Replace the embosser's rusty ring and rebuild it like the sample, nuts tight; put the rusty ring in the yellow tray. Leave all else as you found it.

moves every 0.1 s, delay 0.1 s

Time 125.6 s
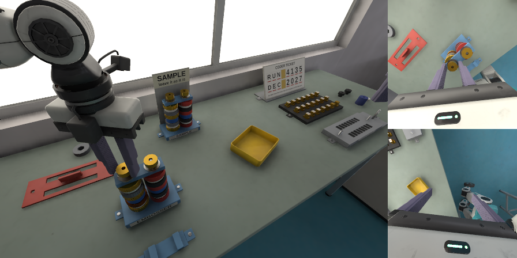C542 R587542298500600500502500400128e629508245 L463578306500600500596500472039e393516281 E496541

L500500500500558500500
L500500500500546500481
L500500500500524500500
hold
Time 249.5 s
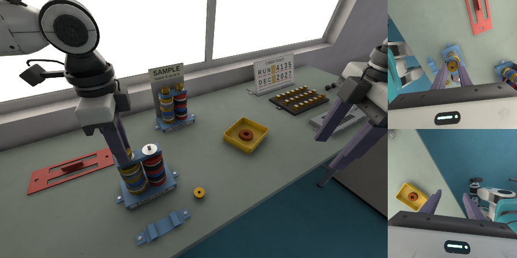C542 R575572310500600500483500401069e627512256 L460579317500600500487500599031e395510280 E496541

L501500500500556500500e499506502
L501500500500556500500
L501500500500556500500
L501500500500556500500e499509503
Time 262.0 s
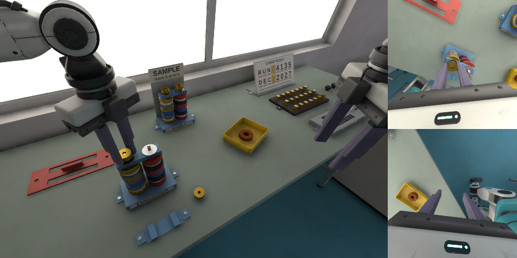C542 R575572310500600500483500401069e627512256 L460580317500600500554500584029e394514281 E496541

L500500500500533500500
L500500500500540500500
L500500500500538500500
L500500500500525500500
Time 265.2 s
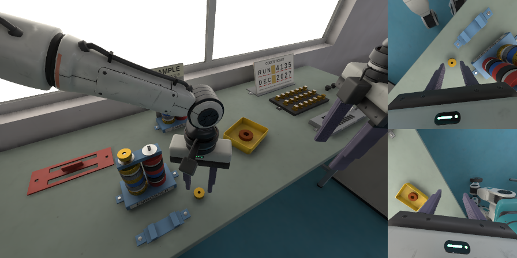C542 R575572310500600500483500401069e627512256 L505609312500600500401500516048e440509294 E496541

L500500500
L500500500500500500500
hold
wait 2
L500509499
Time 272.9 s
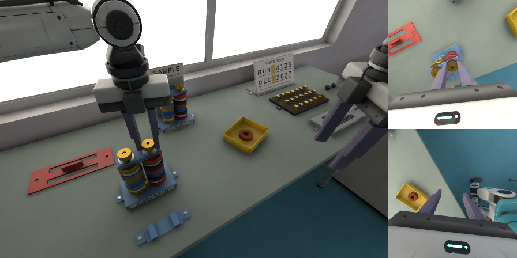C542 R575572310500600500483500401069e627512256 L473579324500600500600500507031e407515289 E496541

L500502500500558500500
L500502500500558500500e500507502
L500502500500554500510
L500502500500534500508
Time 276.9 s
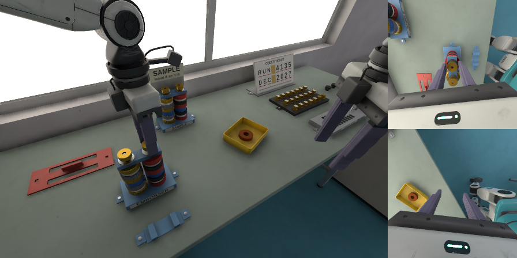C542 R575572310500600500483500401069e627512256 L473579324500600500555500417039e422485276 E496541

hold
hold
L500500500500500500500
hold
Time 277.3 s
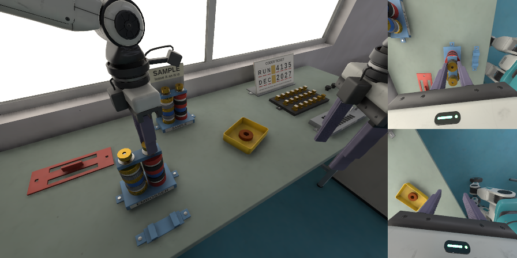C542 R575572310500600500483500401069e627512256 L473579324500600500555500417031e422485276 E496541

hold
hold
L500500500500523500500e495504502
L500500500500546500500
L500500500500555500500e486514507
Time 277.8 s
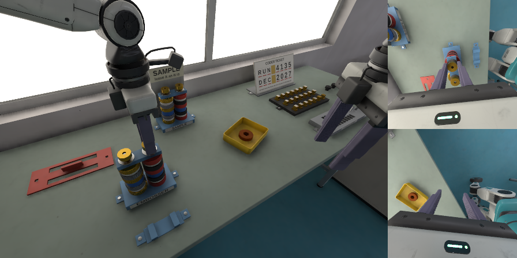C542 R575572310500600500483500401069e627512256 L473579324500600500534500406031e422485276 E496541

L500500500500556500500
L500500500500556500500e488514507
L500500500500556500500
L500500500500556500500e491513507
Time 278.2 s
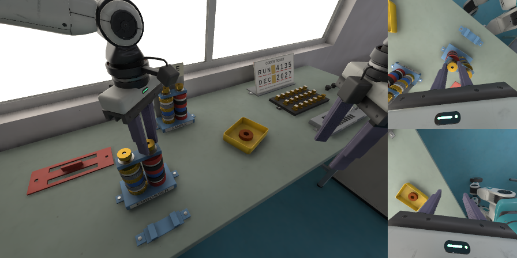C542 R575572310500600500483500401069e627512256 L473579324500600500453500412031e416491280 E496541

L500500501500555500500
L500500501500555500500e493513506
L500500501500556500500
L500500501500556500500e495512505
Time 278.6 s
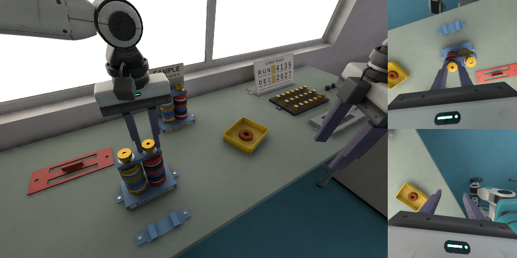C542 R575572310500600500483500401069e627512256 L473579324500600500403500475031e412498283 E496541

L500500501500555500500
L500500501500555500500
L501500501500556500500e497511505
L501500501500556500500
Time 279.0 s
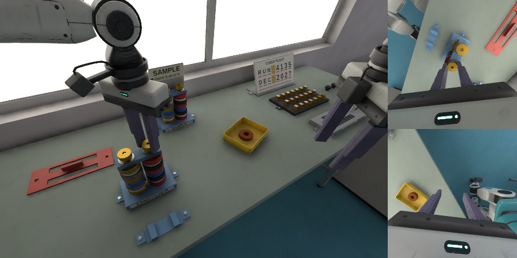C542 R575572310500600500483500401069e627512256 L473579324500600500417500555031e409503285 E496541

L501500501500556500500e499509504
L501500501500556500500
L501500500500556500500
L501500500500556500500e498509503
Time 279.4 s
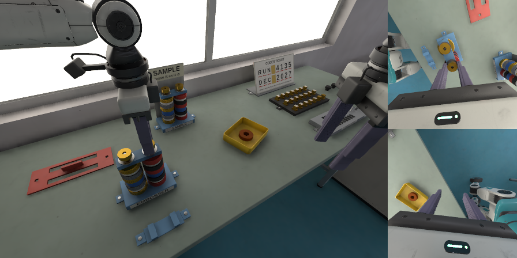C542 R575572310500600500483500401069e627512256 L473579324500600500496500600031e408509287 E496541

L501500500500556500500
L501500500500556500500e499508503
L501500500500556500500
L501500500500556500500e499507502
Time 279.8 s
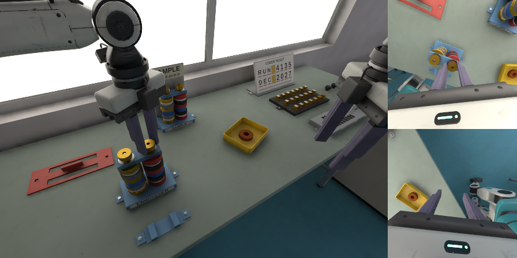C542 R575572310500600500483500401069e627512256 L473579324500600500564500577031e407512288 E496541

L501500500500556500500
L501500500500555500500
L501500500500555500500e499507502
L500500500500556500500
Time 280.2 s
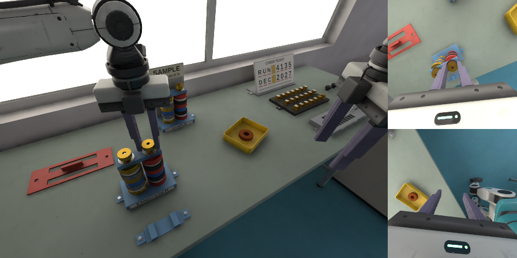C542 R575572310500600500483500401069e627512256 L473579324500600500600500504031e407516289 E496541

L500500500500556500500e500506502
L500500500500556500500
L500500500500552500510e500504501
L500500500500533500508
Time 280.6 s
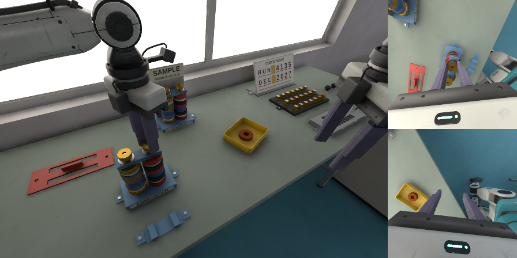C542 R575572310500600500483500401069e627512256 L473579324500600500570500429031e407519290 E496541

hold
hold
L500501500500496500500
L500501500500477500500
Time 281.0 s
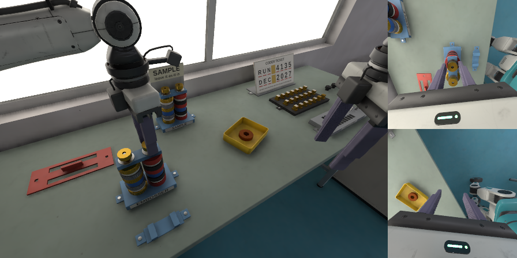C542 R575572310500600500483500401069e627512256 L473579324500600500556500417039e407519290 E496541

L500500500500456500500
L500499500500446500500e501492498
L500500500500444500500
L500500500500444500500
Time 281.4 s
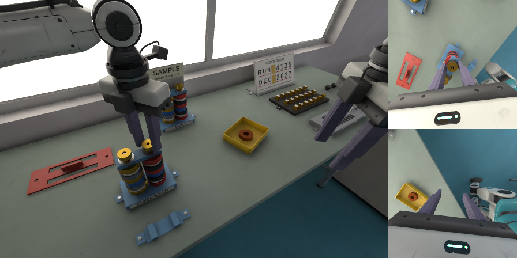C542 R575572310500600500483500401069e627512256 L473579324500600500594500467039e407518290 E496541

L500500500500444500500e501491498
L500500500500444500500
L501500499500445500500e501491497
L500500500500445500500
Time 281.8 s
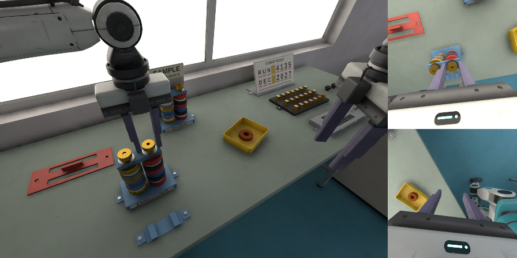C542 R575572310500600500483500401069e627512256 L473579324500600500587500548039e407515289 E496541

L500499500500444500500e501490497
L500500500500444500500
L500500500500444500500e502490497
L500500500500444500500
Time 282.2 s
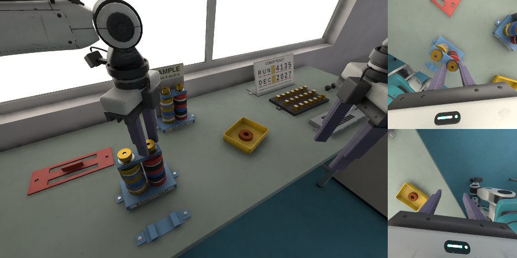C542 R575572310500600500483500401069e627512256 L473579324500600500523500597039e408511288 E496541

L500499500500445500500e502490496
L500500500500445500500
L500500500500444500500e503489496
L500500500500444500500
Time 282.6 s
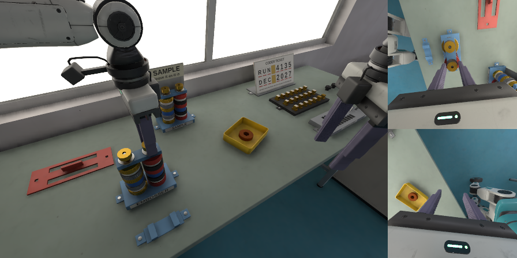C542 R575572310500600500483500401069e627512256 L473579324500600500443500582039e409507286 E496541

L500500500500444500500e504488495
L500500500500444499500
L500500500500445500500e505488495
L500500500500445500500
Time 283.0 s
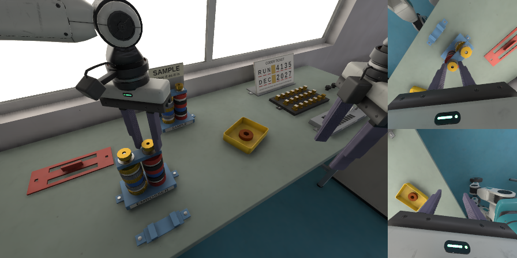C542 R575572310500600500483500401069e627512256 L473579324500600500401500512039e410502284 E496541

L500499500500444500500e506486494
L500500500500444500500
L500500500500444500500e508486494
L500500500500445500500
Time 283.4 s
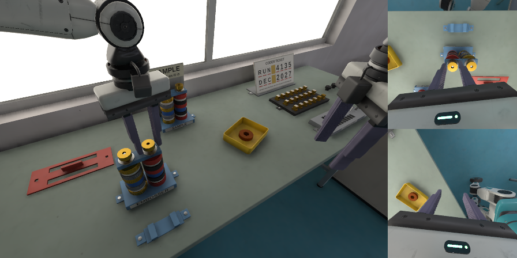C542 R575572310500600500483500401069e627512256 L473579324500600500425500434039e413496282 E496541

L500500500500445500500e509486493
L500500500500444499500
L500500500500444500500e511485492
L500500499500445500500
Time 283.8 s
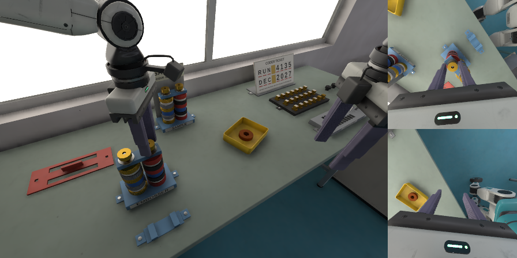C542 R575572310500600500483500401069e627512256 L473579324500600500498500400039e417490279 E496541

L501500500500448500481e516484490
L500500500500467500500
hold
hold
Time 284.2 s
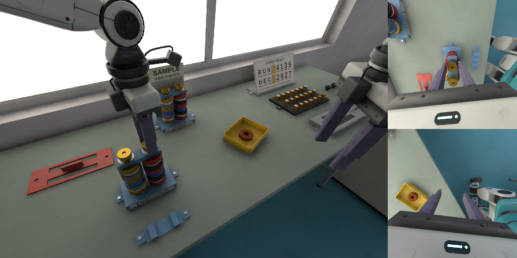C542 R575572310500600500483500401069e627512256 L473579324500600500556500417031e423484276 E496541

hold
hold
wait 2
L500500500500523500500
L500500500500546500500e487511507
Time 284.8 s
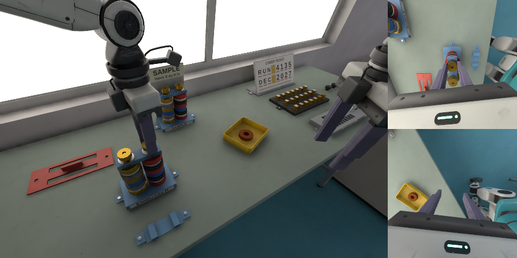C542 R575572310500600500483500401069e627512256 L473579324500600500544500410031e421485276 E496541

L500500500500555500500
L500500500500556500500e487514507
L500500500500556500500
L500500500500556500500e489514506
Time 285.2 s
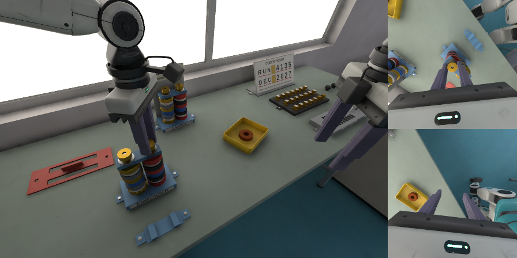C542 R575572310500600500483500401069e627512256 L473579324500600500472500404031e417490279 E496541

L500500500500555500500
L500500501500555500500e491513506
L500500501500556500500
L500500501500556500500e493512505
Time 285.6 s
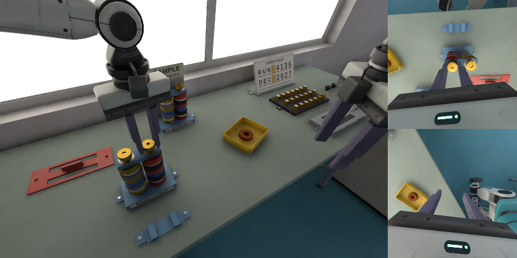C542 R575572310500600500483500401069e627512256 L473579324500600500410500456031e413496282 E496541

L500500501500556500500
L500500501500556500500e495512505
L500500501500555500500
L501500501500555500500e497511505
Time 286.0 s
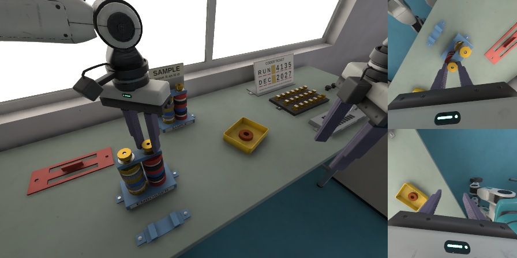C542 R575572310500600500483500401069e627512256 L473579324500600500407500537031e410502284 E496541

L501500501500556500500
L501500501500556500500e498510504
L501500501500556500500
L501500501500556500500e499509504
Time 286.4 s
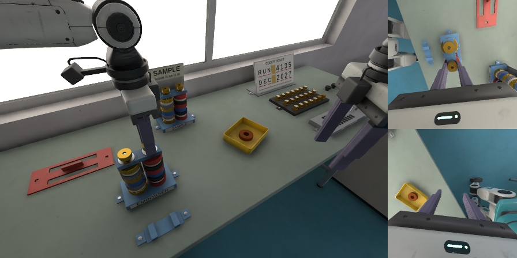C542 R575572310500600500483500401069e627512256 L473579324500600500466500594031e408507286 E496541

L501500500500556500500
L501500500500555500500
L501500500500555500500e500508503
L501500500500556500500
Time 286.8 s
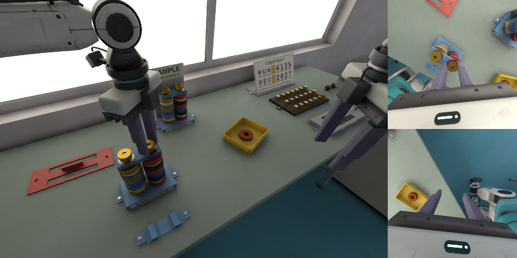C542 R575572310500600500483500401069e627512256 L473579324500600500546500589031e407512288 E496541

L501500500500556500500e501507503
L501500500500556500500
L501500500500556500500
L501500500500556500500e500506502
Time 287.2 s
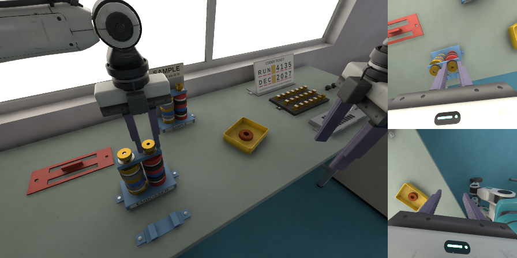C542 R575572310500600500483500401069e627512256 L473579324500600500597500525031e407515289 E496541

L500500500500556500500
L500500500500556500500
L500500500500556500500e500506502
L500500500500552500510
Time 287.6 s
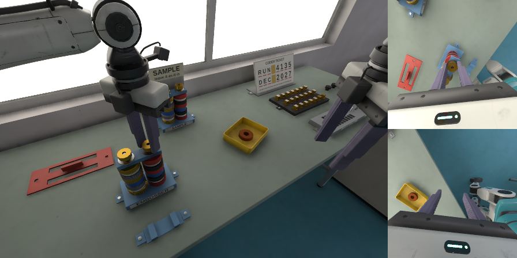C542 R575572310500600500483500401069e627512256 L473579324500600500583500444031e407519290 E496541

L500500500500532500508
L500500500500512500500
L500500500500502500500
L500500500500496500500
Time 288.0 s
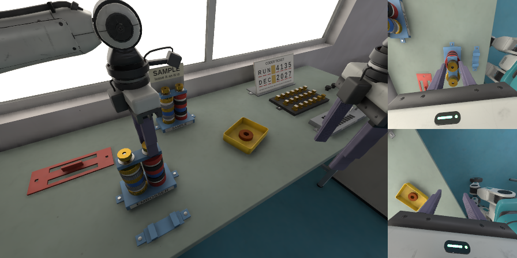C542 R575572310500600500483500401069e627512256 L473579324500600500555500416039e407520290 E496541

L500500500500476500500
L500500500500456500500e500493498
L500500500500446500500
L500500499500444500500e501491498
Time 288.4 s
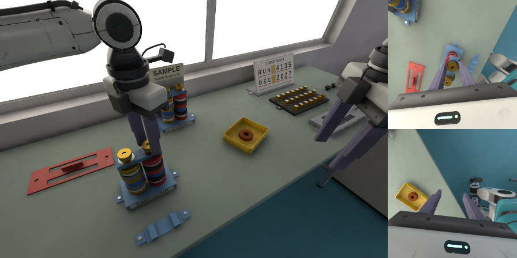C542 R575572310500600500483500401069e627512256 L473579324500600500585500448039e407519290 E496541

L500500499500444500500
L500500500500444500500e501492498
L500500500500444500500
L500500500500445500500e501491497
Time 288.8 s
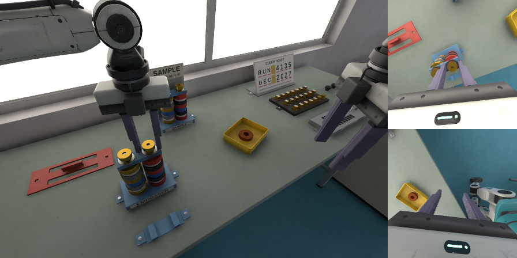C542 R575572310500600500483500401069e627512256 L473579324500600500596500529039e407516289 E496541

L500500500500445500500
L500499500500444500500
L500500500500444500500e502490497
L500500500500444500500
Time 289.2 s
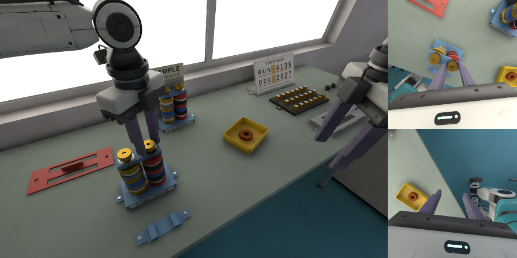C542 R575572310500600500483500401069e627512256 L473579324500600500542500591039e407512288 E496541

L501500500500444500500e503490497
L500500500500445500500
L500500500500445500500e503489496
L500500500500444500500
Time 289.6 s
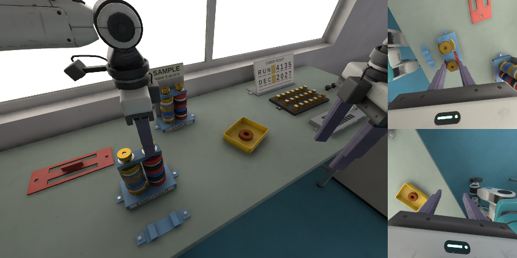C542 R575572310500600500483500401069e627512256 L473579324500600500461500592039e408508287 E496541

L500500500500444500500e503489496
L500500500500444500500
L500500500500444499500e504487495
L500500500500445499500
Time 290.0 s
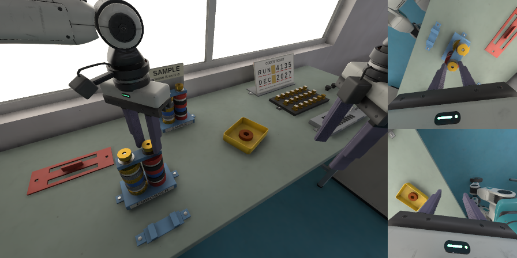C542 R575572310500600500483500401069e627512256 L474579324500600500405500533039e410503285 E496541

L500499500500445500500
L500500500500444500500e507487495
L500500500500444500500
L500500500500444500500e509486494
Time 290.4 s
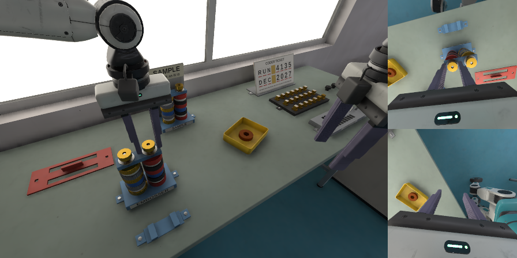C542 R575572310500600500483500401069e627512256 L473579324500600500413500452039e412498283 E496541

L500500500500444500500
L500500500500445500500e510486493
L500500500500445499500
L500499500500444500500e512485492
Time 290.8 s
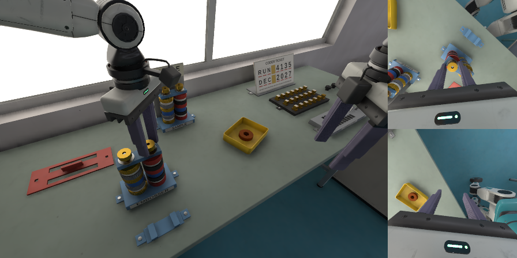C542 R575572310500600500483500401069e627512256 L473579324500600500477500403039e416492280 E496541

L500500500500444500500
L500500500500449500481e516484491
L500500500500468500500
hold
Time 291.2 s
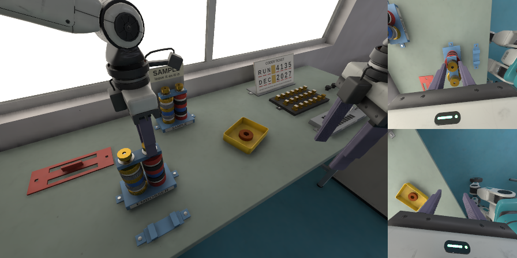C542 R575572310500600500483500401069e627512256 L473579324500600500552500414039e422485276 E496541

L500500500500498500500
hold
hold
L500500500500524500500
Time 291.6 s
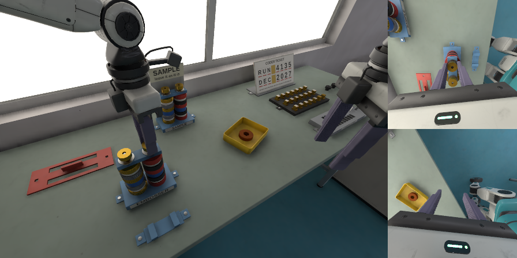C542 R575572310500600500483500401069e627512256 L473579324500600500556500417031e423484276 E496541

L500500500500547500500e487511506
L500500500500556500500
L500500500500556500500e480522511
L500500500500555500500
